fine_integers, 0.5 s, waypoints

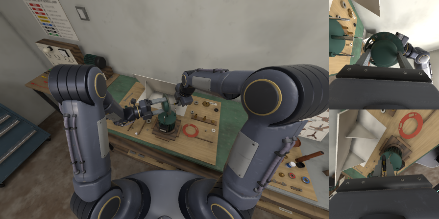R 510 -82 272, 27 13 -95, -90 -32 -30, 11. L 459 6 309, 34 -94 -1, -1 -1 100, 75. Base. Head 0 52. Camera 49 1 792, 62 0 -79, 0 -100 0
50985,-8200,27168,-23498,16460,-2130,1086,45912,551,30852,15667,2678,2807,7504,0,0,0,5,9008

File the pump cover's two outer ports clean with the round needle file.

51142,-7085,27714,-23579,16399,-2134,0,46028,688,30914,15849,1293,4324,6509,6,-7,2,1,9003
